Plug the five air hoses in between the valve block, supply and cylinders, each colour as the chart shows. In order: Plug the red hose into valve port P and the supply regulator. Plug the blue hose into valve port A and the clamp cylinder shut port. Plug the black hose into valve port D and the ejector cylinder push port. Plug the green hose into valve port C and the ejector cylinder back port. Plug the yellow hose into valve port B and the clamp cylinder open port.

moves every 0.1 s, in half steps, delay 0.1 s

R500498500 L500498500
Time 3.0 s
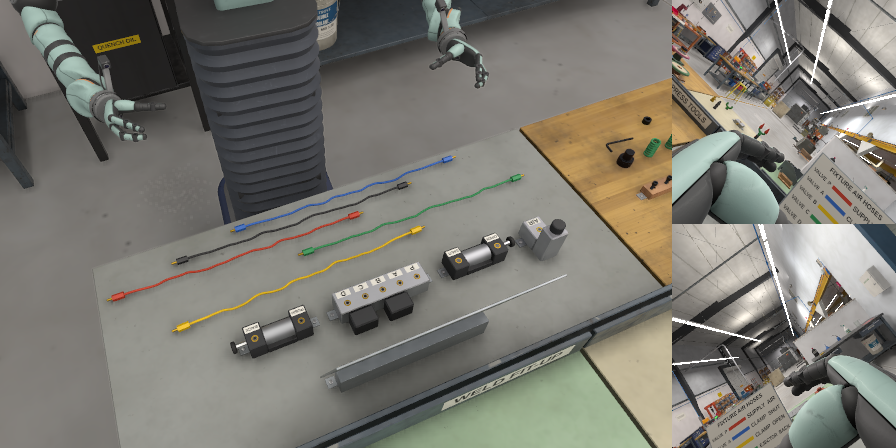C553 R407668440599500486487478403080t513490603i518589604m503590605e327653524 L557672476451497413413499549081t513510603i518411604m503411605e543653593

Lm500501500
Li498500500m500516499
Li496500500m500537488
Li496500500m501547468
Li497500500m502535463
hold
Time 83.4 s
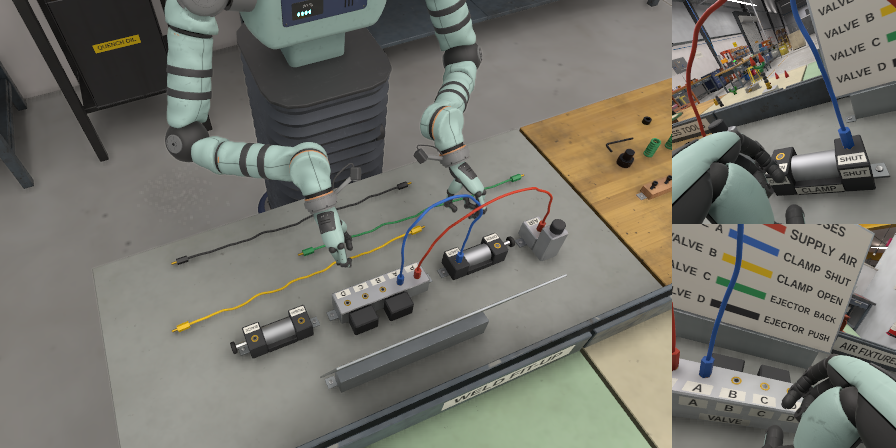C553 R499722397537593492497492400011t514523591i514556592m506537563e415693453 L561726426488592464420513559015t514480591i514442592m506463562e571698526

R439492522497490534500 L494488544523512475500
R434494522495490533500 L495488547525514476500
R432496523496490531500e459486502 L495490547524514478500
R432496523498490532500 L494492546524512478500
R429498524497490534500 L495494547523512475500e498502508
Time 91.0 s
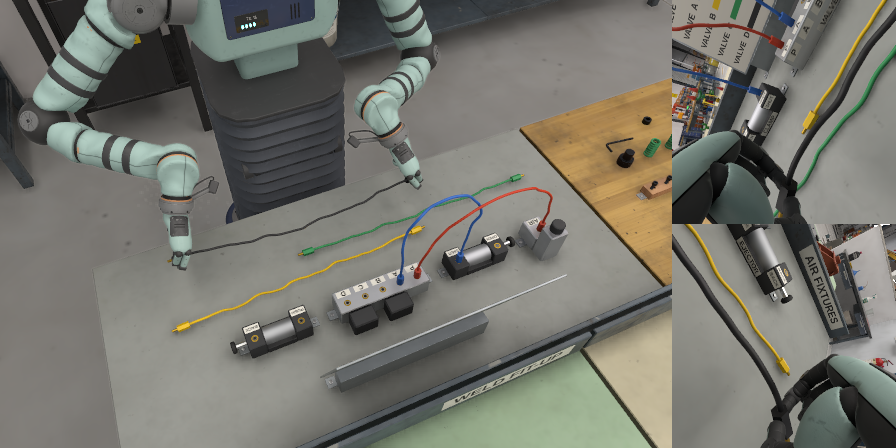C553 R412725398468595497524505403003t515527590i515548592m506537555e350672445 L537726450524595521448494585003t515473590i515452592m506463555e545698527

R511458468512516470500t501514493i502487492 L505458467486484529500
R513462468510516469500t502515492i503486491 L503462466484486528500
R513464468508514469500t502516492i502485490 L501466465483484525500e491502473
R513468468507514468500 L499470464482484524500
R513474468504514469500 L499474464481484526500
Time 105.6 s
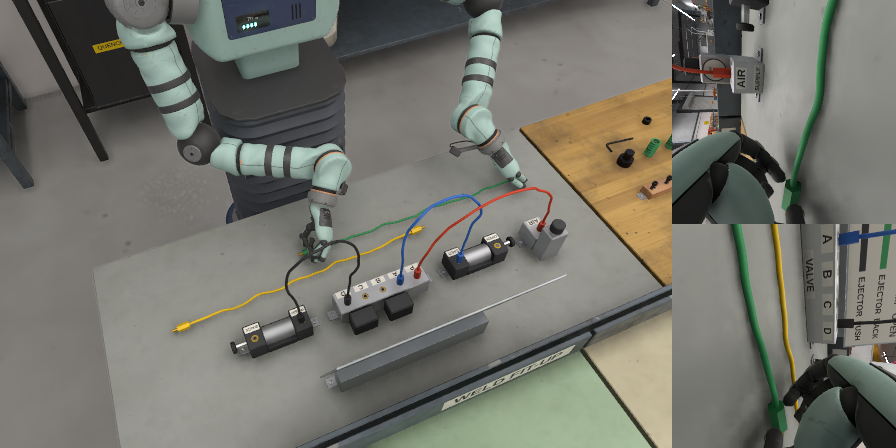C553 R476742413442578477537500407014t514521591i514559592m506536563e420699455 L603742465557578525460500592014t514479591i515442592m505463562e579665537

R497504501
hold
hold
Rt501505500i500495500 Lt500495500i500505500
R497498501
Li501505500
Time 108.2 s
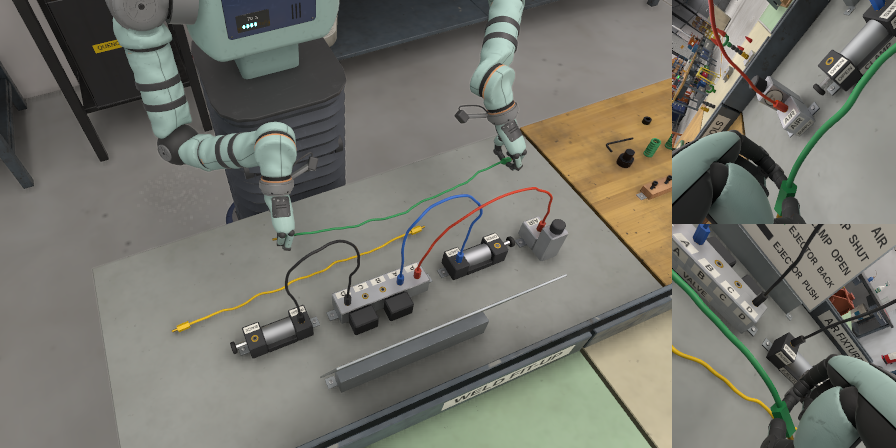C553 R465718405488599508516510402001t515529590i515548592m506537554e406701457 L588718456504599515441490580003t514473590i516452592m505462553e586648537

R447470462506516469500e450494489 L435470455481484526500t502491495i501509494
R445474458504518469500e452496499 L431474454479484525500t502489494i502511493
R445480458502518468500e450494503 L430478451478482523500t502487493i502512492
R446484456499518469500e446494505 L426482447476482522500t502485492i503513491
R445490454497520470500 L425488444474482521500t502484491i503515490
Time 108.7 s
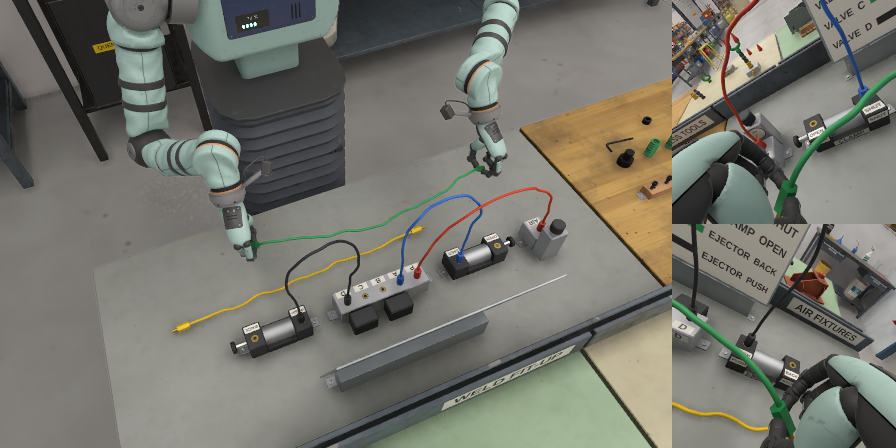C553 R452711394520597512503512401001t515529590i516548592m506538553e392699455 L569711442479598495431489571003t515473590i516452592m505462552e584655532

R444494451495520469500 L424492441473482518500
R448498451493518468500 L423496439473482518500
R452502453492518470500 L421502438473482516500
R463506456491516472500 L421506438473484514500
R477510460491516473500 L421508438474486512500
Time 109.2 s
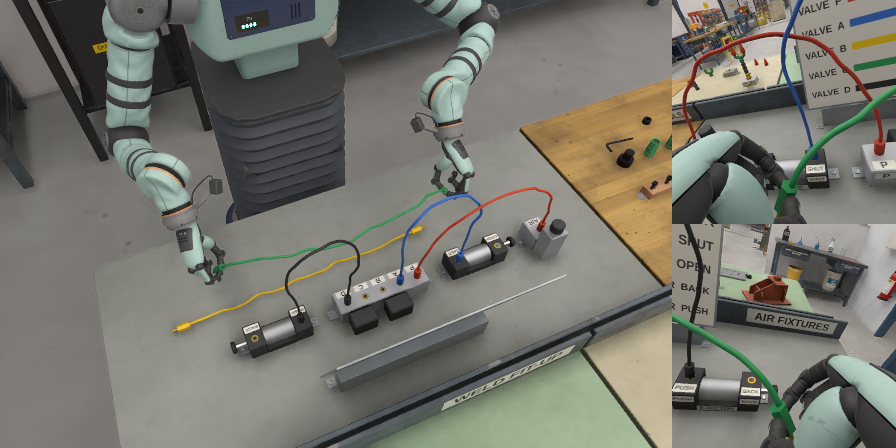C553 R439710380549587502489509401001t515529590i516548592m506538553e380698458 L548710424465588468421491561003t514473590i516452592m505462552e574675522

R490514466492516476500 L422514436475486510500e430562451
R499516471491514478500 L422516436478486509500e427552449
R508520473492514480500 L423520434478486509500e422546449
R517524475492516480500 L426524433479484508500e420538449
R526530473492518480500 L430532433481484507500e419530448
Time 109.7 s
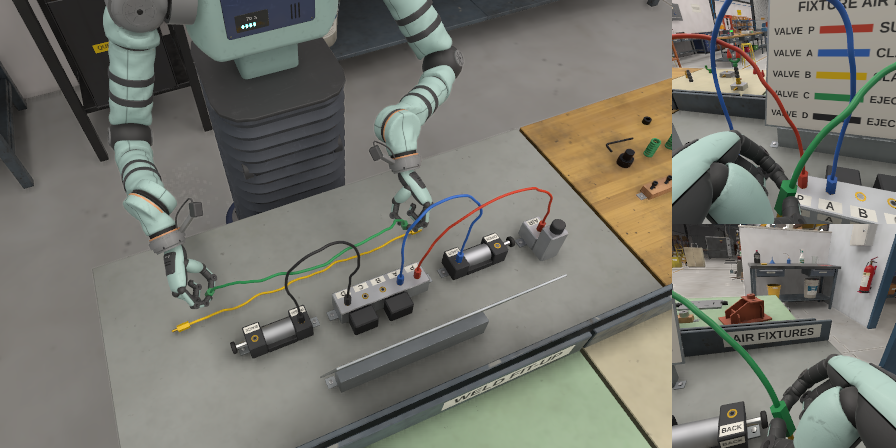C553 R437714369567574488477505403001t515529590i516548592m506538553e382699462 L526714405463574445414495551003t514473590i516452592m505462552e554691508

R534532474491518482500 L439536433481484507500e421520447
R535532477493516486500e542508500 L458536444485484504500e437510456
R528528483495512491500e526502492 L476530462490488502500
R517514493498508495500e512500494 L491516482493494501500
Re505500498
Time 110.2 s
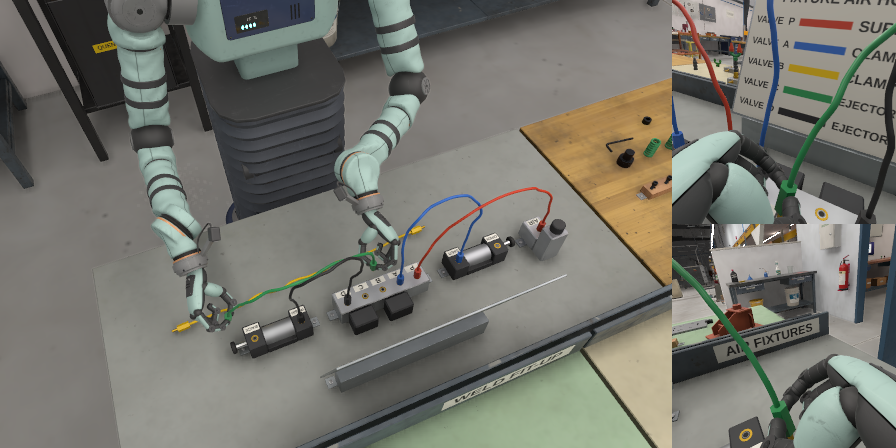C553 R445723361574562473463504407001t515529590i516548592m506538553e392702463 L511723388468564430408496539003t514473590i516452592m505462552e535696496

Rt502515493i503484489 L501498503t502488494i502512492
Lt501493497i501507495
hold
hold
R502496501 L503498504
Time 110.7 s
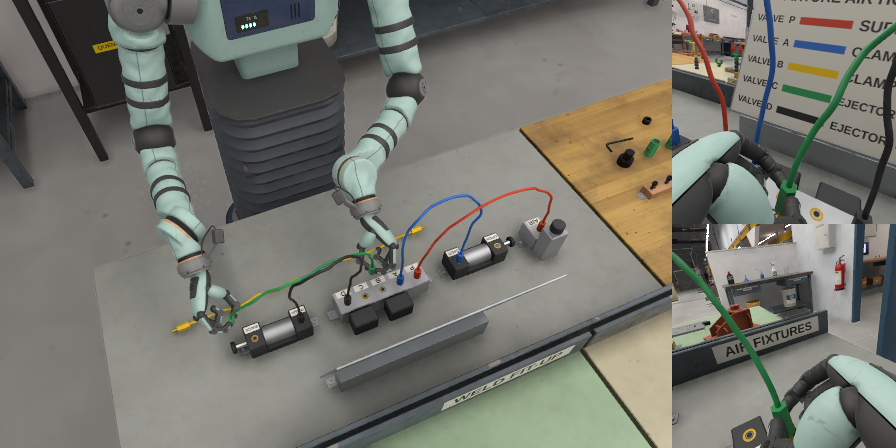C553 R446724361574561472462504408001t515529590i515548592m506538553e393702463 L511724388469562428408497538003t515473591i515452592m505462552e534696495

L503498504
hold
hold
hold
hold
R515498496496500498500e501498489 L496498489
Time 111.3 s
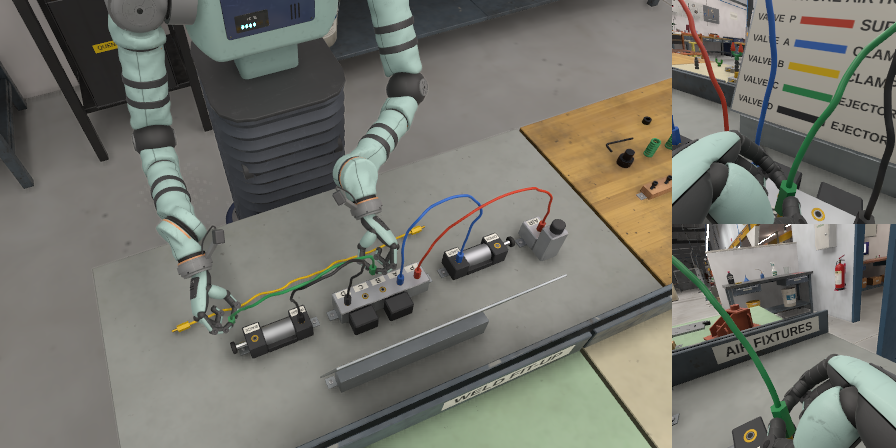C553 R446724361574561472462504408001t515529590i515548592m506538553e393702463 L512724388469562428408497538003t515473590i515452592m505462552e535696495

R530500488493498497500e503496479 L491498473
R540504481487498494500e514496476 L485502462
R545506480486500493500e517494475 L485504457
R533508487489500495500 L488504470t501492496i502509495
R516506494493500497500 L493504486t501490495i502510494
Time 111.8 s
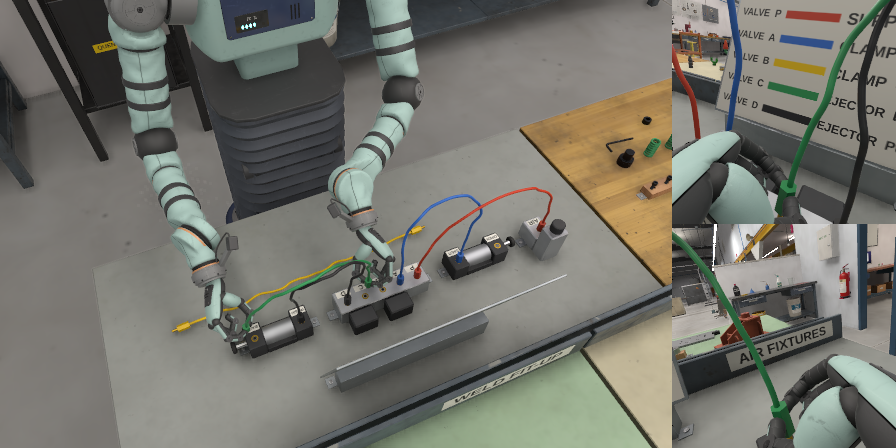C553 R455725357576556468462498407001t515529590i515548592m506538553e395701458 L509725380469562428408497538003t515473590i515452592m505462552e531694488

L497502496t501491496
R501496503 Lt501493497i501507496
hold
hold
R500500500 L502500501
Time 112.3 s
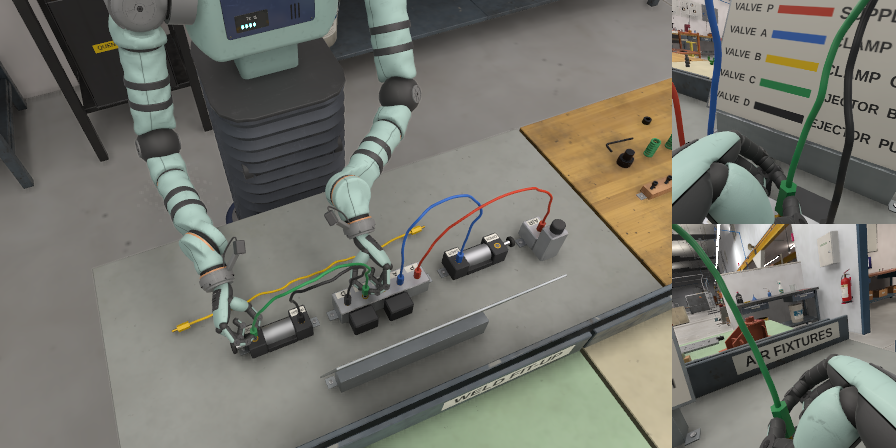C553 R457726356577554466462496407001t515529590i515548592m506538553e397701458 L508726377469562428408497538003t515473590i515452592m505462552e530693485

R500504500 L504504502
R499506502 L502506501
R499506502t501515493i504484488 L501506503
R498504504 L500504504
R497502505 L500504504
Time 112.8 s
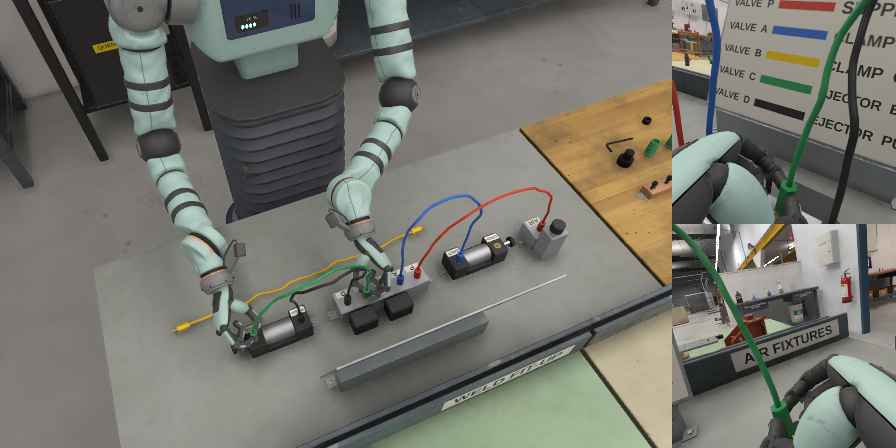C553 R457728356577554466462496407001t516529590i515548592m506538553e397701457 L508728377468562428408497538003t515473590i515452592m505462552e529693485

R497506507 L498504504
R497508507 L498504504i502508496
L498504504t500491496i502510495
Lt500489495i502511493
Lt500487494i502512492
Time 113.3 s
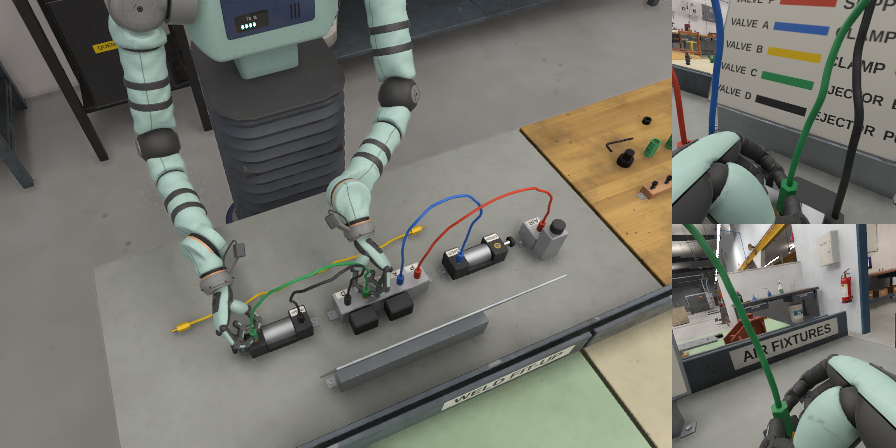C553 R456729356577554466462496407001t516529591i515548592m506538553e397701458 L508729378469562428408497538003t516473590i516452591m505462552e529693486

Lt500486493i502513491
Lt500484492i501515490
Li503515490
hold
hold
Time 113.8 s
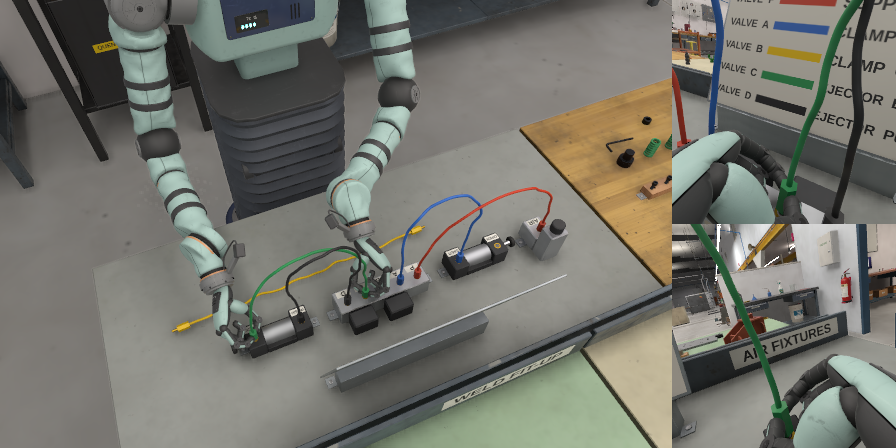C553 R456729356577554466462496407001t516529591i515548592m506538553e397701458 L508729378469562428408497538003t516473591i516452591m505462552e529693486

hold
hold
Rt500515493i504483487
hold
hold
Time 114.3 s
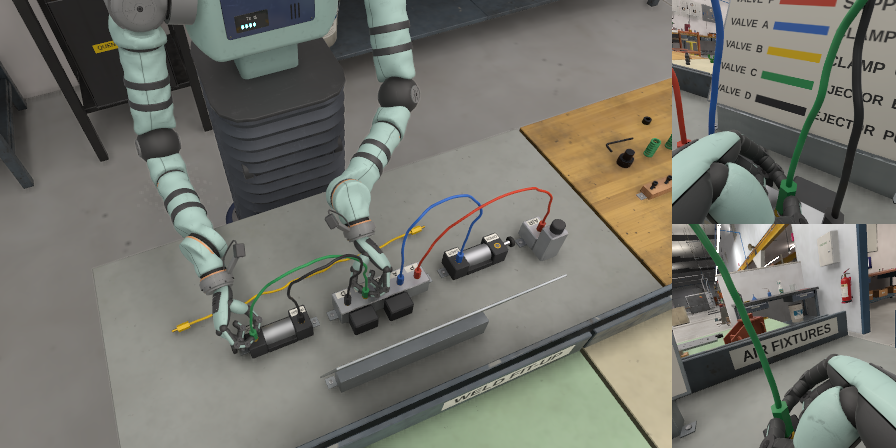C553 R456729356577554466462496407001t516529591i515548592m506538553e397701458 L508729378469562428408497538003t515473591i516452591m505462552e529693486

hold
hold
hold
hold
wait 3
R498504504 L500502504
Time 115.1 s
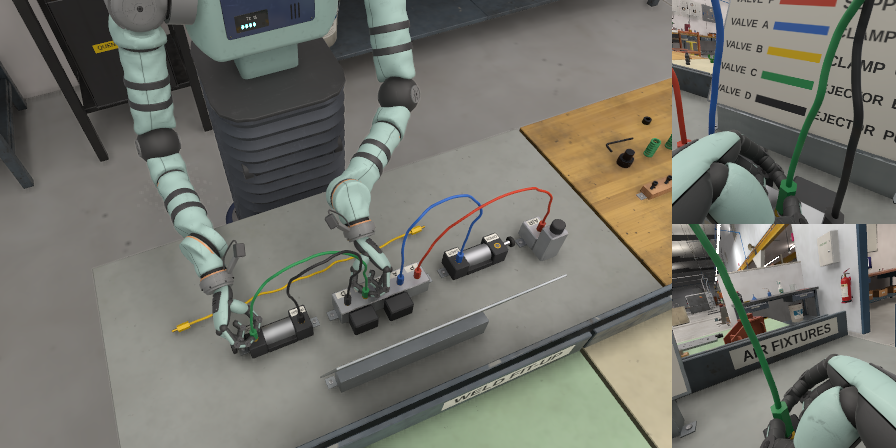C553 R456729356577554466462496407002t515529591i515548592m506538553e397701458 L508729378469562428408497538003t515473591i516452591m505462552e529693486

R498508504 L500508504
R498512504 L498512504
R498514504 L498512504
R498516504 L499512502502498501500
R498514504 L497510501
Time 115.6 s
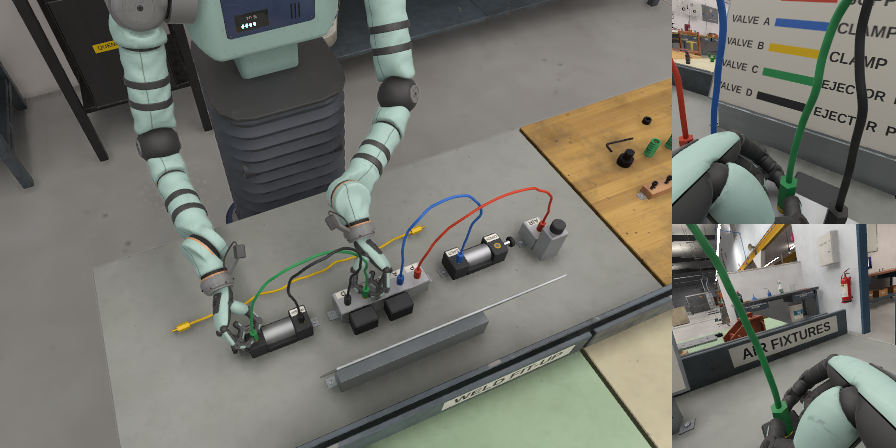C553 R456731356577554466462495407002t515529591i516548592m506538553e397701458 L508731378469562428408497538003t516473591i516452591m505462552e529693486

L497506501500500500500
Rt501516491i503485490
hold
hold
hold
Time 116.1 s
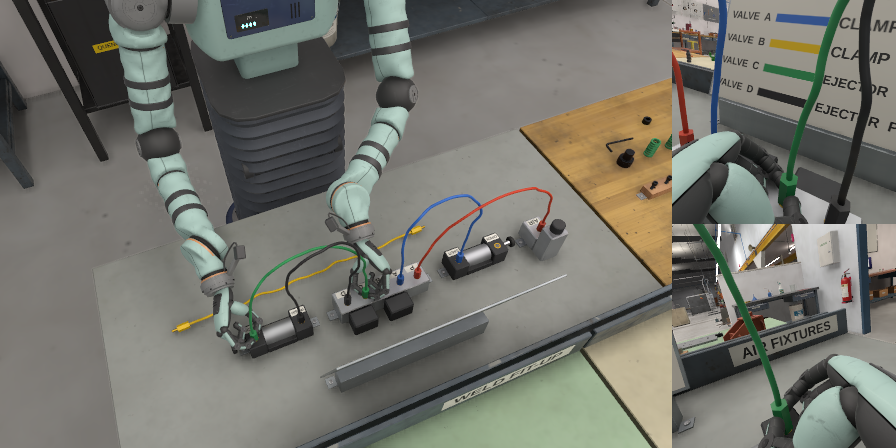C553 R456731356577553466462495407001t517529590i516549592m506538553e397701458 L508732378469562428407497538003t515473591i516452592m505462552e528693486

hold
R498508504 L498502499
R498506504 L497504496
R498504504
R498502504 L497502496
